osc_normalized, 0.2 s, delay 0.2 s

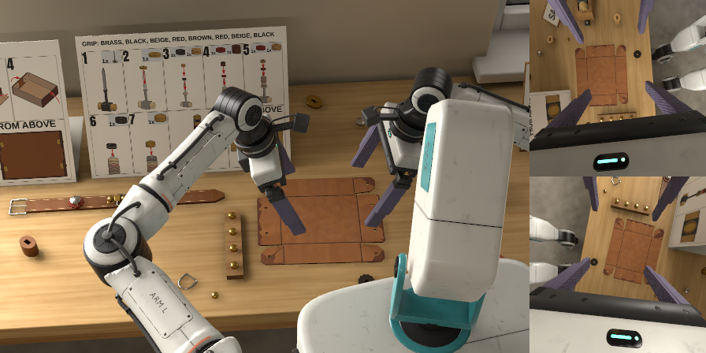R 500 -73 170, 4 34 -94, 99 -11 1, 128. L 517 62 169, -4 -34 -94, -99 11 0, 128. Base. Camera -423 312 1407, 62 -13 -77, -23 -97 -2

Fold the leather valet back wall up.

[0.000, 0.000, 0.000, 0.000, 0.000, 0.000, -1.00, 0.000, 0.000, 0.000, 0.002, 0.006, -0.001, -1.00, 0.062, -0.006, -0.034]
